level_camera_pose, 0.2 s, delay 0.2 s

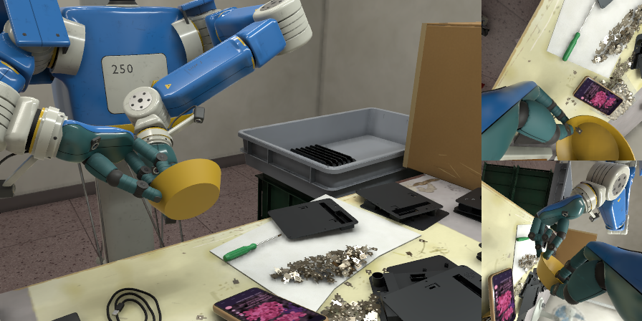R -111 224 518, 77 56 -31, 44 -10 89, 0, tips 15 39 124, 21 51 126, 4 53 125. L -90 277 577, 33 0 -94, 0 -100 0, 0, tips 15 -39 124, 16 -54 125, 6 -44 71. Base. Camera 1155, 0 33 94, 100 0 0
R472556380577556469544490589000t500500500i500500500m500500500 L477569394533500406500400500000t500500500i500500500m500500500 B500500500

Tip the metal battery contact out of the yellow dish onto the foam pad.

R472555380578554467544492590000t505522491i499485494m500494497 L477569394533498406499400502001t500498499i500502500
